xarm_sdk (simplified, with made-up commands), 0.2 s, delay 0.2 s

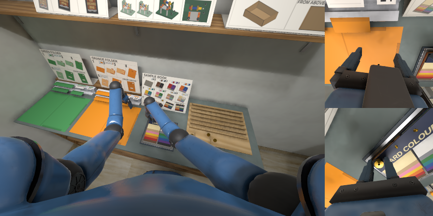R 547 114 48, -1 0 -100, -70 -72 1, 33. L 635 339 112, 8 -1 -100, -36 -93 -2, 94. Base. Camera 103 4 833, 58 3 -81, 6 -100 0
right.set_servo_cartesian([547.5, 113.7, 48.1, 179.6, 0.3, -44.3])
right.set_gripper_position(296)
left.set_servo_cartesian([634.9, 339.1, 111.5, -178.9, -4.3, -21.4])
left.set_gripper_position(850)
base.move(0.0, 0.0, 0.0)

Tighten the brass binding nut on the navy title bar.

right.set_servo_cartesian([547.3, 113.8, 49.4, 180.1, 0.4, 1.1])
right.set_gripper_position(115)
left.set_servo_cartesian([634.9, 339.2, 111.5, -178.9, -4.3, -21.4])
base.move(0.0, 0.1, 0.0)
